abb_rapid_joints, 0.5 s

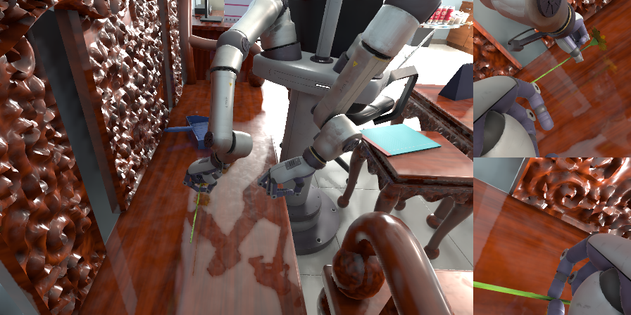R joints -7 100 48 108 -62 -41, 543 -130 41, 0 0 -100, 20 -98 0, 0, tips 17 42 112, 24 57 114, 5 32 81, -11 28 72. L joints 6 69 111 -32 -24 -31, 497 136 138, 0 0 -100, -60 80 0, 9, tips 17 -29 113, 25 -73 114, 5 -36 99, -11 -31 88. Camera 1071 358 679, -69 -45 -57, -58 82 5
T_ROB_R: MoveAbsJ [-7.1,99.9,48.2,108.2,-61.8,-41.3], vmax, fine, tool0;
T_ROB_R: g_MoveTo 0.0;
T_ROB_R: Set_thumb [17.4,41.8,112.3];
T_ROB_R: Set_index [23.6,57.0,114.1];
T_ROB_R: Set_middle [5.5,31.7,81.1];
T_ROB_R: Set_ring [-11.0,28.3,71.6];
T_ROB_L: MoveAbsJ [5.8,68.9,111.5,-31.7,-23.8,-31.3], vmax, fine, tool0;
T_ROB_L: g_MoveTo 8.8;
T_ROB_L: Set_thumb [17.1,-29.2,113.1];
T_ROB_L: Set_index [25.1,-72.6,114.2];
T_ROB_L: Set_middle [5.5,-36.4,98.5];
T_ROB_L: Set_ring [-10.9,-30.6,88.2];

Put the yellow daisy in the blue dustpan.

T_ROB_R: MoveAbsJ [-9.6,93.7,60.5,102.4,-64.0,-31.3], vmax, fine, tool0;
T_ROB_R: g_MoveTo 0.1;
T_ROB_R: Set_thumb [17.5,42.8,111.1];
T_ROB_R: Set_index [23.6,53.7,111.8];
T_ROB_R: Set_middle [5.5,31.7,80.9];
T_ROB_R: Set_ring [-10.9,27.7,72.3];
T_ROB_L: g_MoveTo 9.0;
T_ROB_L: Set_thumb [17.0,-28.6,112.6];
T_ROB_L: Set_index [24.9,-72.4,114.1];
T_ROB_L: Set_middle [5.5,-36.8,98.3];
T_ROB_L: Set_ring [-10.9,-30.5,88.2];
